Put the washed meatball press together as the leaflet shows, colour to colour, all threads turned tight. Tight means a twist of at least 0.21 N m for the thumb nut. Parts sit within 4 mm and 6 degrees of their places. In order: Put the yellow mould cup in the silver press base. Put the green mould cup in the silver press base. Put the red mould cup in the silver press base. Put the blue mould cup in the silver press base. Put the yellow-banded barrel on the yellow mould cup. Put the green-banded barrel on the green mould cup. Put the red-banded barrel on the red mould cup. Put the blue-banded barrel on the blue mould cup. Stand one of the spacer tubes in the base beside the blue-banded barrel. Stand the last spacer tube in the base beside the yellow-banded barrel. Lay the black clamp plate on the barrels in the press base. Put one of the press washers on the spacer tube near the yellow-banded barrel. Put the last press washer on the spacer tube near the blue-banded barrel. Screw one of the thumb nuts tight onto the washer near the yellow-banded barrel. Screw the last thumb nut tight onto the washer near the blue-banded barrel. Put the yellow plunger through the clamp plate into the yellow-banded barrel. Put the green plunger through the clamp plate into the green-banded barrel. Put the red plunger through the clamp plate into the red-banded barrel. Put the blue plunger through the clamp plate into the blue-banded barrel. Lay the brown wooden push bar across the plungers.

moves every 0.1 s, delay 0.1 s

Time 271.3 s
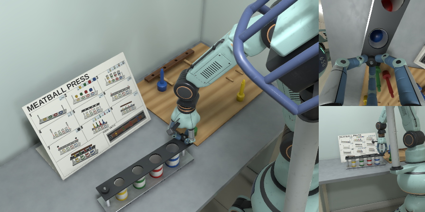C547 R523758450500600500459500591021t500481646i516508645m484510646e575628431

R500499500500517500500t500513493i479499490m513480488
hold
hold
R500499499500508500500t500514493i478498489m514480487
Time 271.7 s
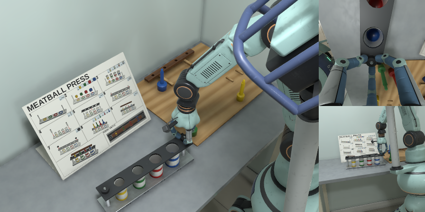C547 R523758450500600500477500597021t500480645i516508645m484509646e575628431

R500499499500513500500t500515493i477498489m515480487
R500499499499510500500i477497488m516480486
hold
Rm516479486
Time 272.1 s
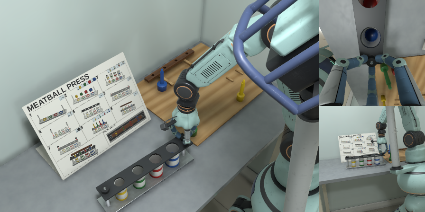C547 R523758450500600500489500599021t500481645i516508645m484509646e575628431

hold
R500499500500502500500
R500499500500508500500
R500499499500513500500
R500499499500510500500
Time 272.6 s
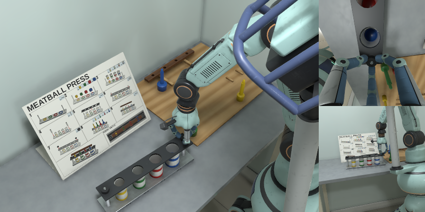C547 R523758450500600500493500600021t500481645i516508645m484509646e575628431

hold
Ri477498489m515479487
hold
Rt500511495i484495492m514487491
Rt500504499i494500498m504494498
Rt500499500i501501500m499500500
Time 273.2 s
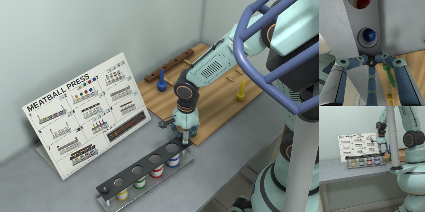C547 R523758450500600500501500600022t500480646i517508645m484510646e575628431

Rt500497500i502502500m497501500
Rt500495500i503503500m495501500
Rt500491500i507506500m491503499
Rt500493501i507505501m491503500
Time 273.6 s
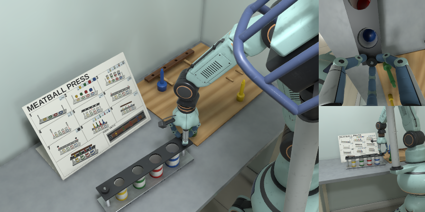C547 R523757450500600500502500600033t500475646i521511646m479512646e576628430

Rm495503501
Rm498501501
hold
R500498500
R501489501
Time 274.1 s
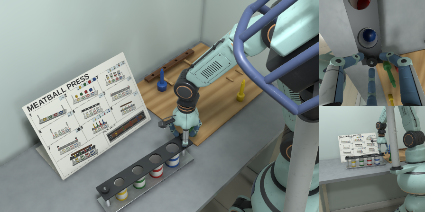C547 R523757450500600500502500600044t500470647i526514646m474515647e576628430

R503480503
R512480513
R523484526
R532490536
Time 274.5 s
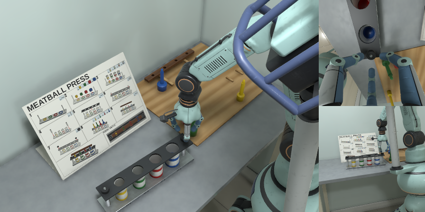C547 R525751453500600500502500600044t500470647i526514647m474515647e581626429

R536496539
R537498541
R537499542
R537499542
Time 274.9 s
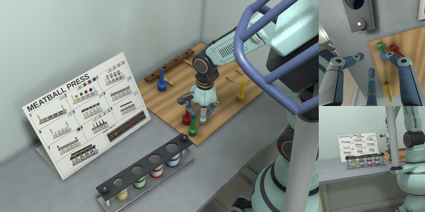C547 R540748469499600499502501600044t500470647i526514647m474515647e587625428

R537499542501499499500
R537499542
R538498542
R538498542
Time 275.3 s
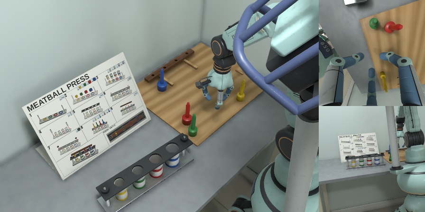C547 R558747490499600499501501600044t500470647i526514647m474515647e587626434

R537499542
R537499542
R537499542
R534499539
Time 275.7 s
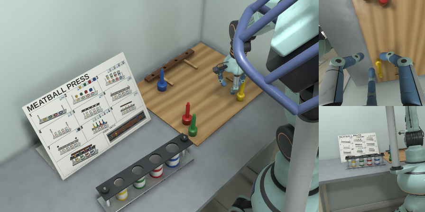C547 R572746505499600499501501600044t500470647i526514647m474515647e588627441

R530499534501499499500
R523499526
R515500517
R508501508
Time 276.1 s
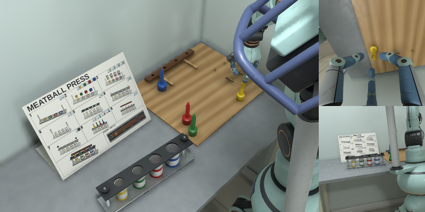C547 R585746520500600499500501600044t500470647i526514647m474515647e590630451

R503500503
hold
hold
hold
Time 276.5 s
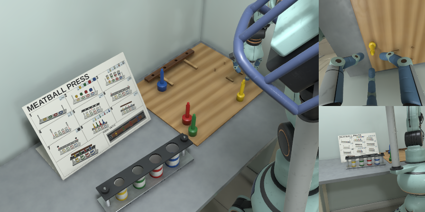C547 R587746522500600500500500600044t500470647i526514647m474515647e590631452

hold
hold
R500501500
hold
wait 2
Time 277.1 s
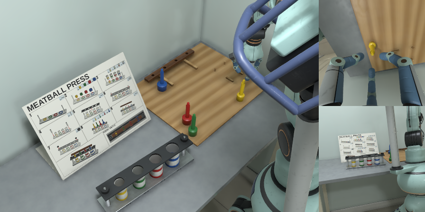C547 R587746522500600500500500600044t500470647i526514647m474515647e590631452

R499508500
R499516501
R500523501
R500527501
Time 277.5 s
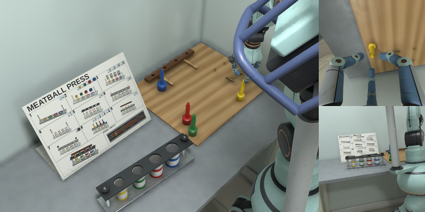C547 R587752522500600499500501600044t500470647i526514647m474515647e589633456

R500525500
R500520499
R500514499
R500510500
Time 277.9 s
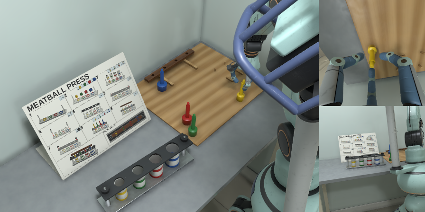C547 R587760522500600499500501600044t500470647i526514647m474515647e589636461

hold
hold
R500500500
hold
Rt500506500i495498500m506497500
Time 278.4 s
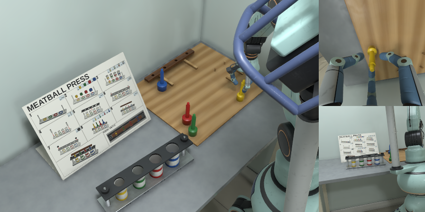C547 R587762522500600500500500600044t500470647i526514647m474515647e588637462

Rt500512500i490495500m511494500
Rt500513500i490494500m511494500
Rt500512500i489494500m511494500
Rt500504498i495497498m505497497
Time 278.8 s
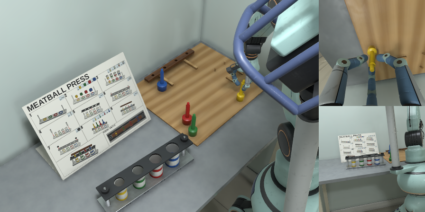C547 R587762522500600500500500600022t500482647i517510647m483509647e588637462

Rt500510496i488493494m513493494
Rt500502499i498499499m503498499
Rt500507498i492495497m509495497
Rt500513494i483491491m516490491
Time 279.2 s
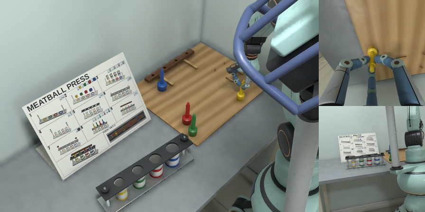C547 R587762522500600500500500600012t500487646i513507646m488507646e588637462

Rt500518490i478488485m522487485
R500498500t500516492i480489488m519489487
R500490500t500514493i483490490m517490489
R498480499t500512494i485491491m516491490
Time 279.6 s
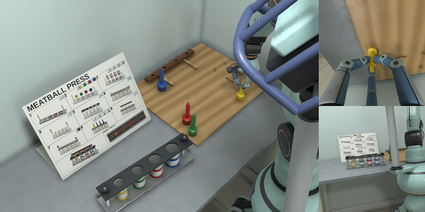C547 R587761522500600500500500600010t500488646i512507646m489506646e588636461

R493470493t500511494i485492491m515491491
R485465486i486492492m514492491
R475469476t500510495i487493493m513492492
R468478468i488493493m512493492
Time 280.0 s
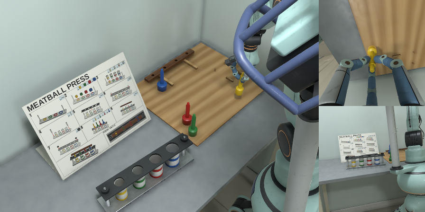C547 R582749518500600500500500600010t500488646i512507646m489506646e589631453

R464483464t500509495
R463484464500499501500m512493493
R463485464
R462485463t500510495i487493492m513492492
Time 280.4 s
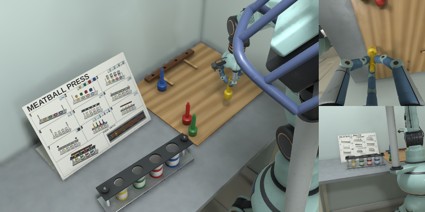C547 R567741503500600501499499600010t500487646i512507646m489506646e588626438

R462485464t500511495i486492492m514492492
R462485464499499500500t500511494m515492491
R463487464
R462488463
